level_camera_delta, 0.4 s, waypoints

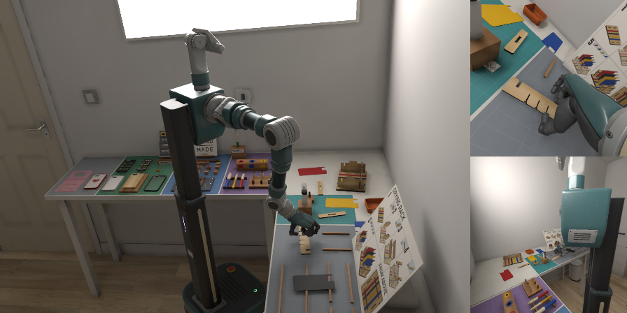R 162 1096 1354, -1 100 0, 100 1 -8, 30, tips 16 15 107, 16 78 107, 6 43 74, -10 41 66, -22 39 59. Base. Camera 1115, -5 46 89, 99 11 0

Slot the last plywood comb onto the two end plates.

R501525501499500501501t499500500i500500500m500500499r500500500l500500500
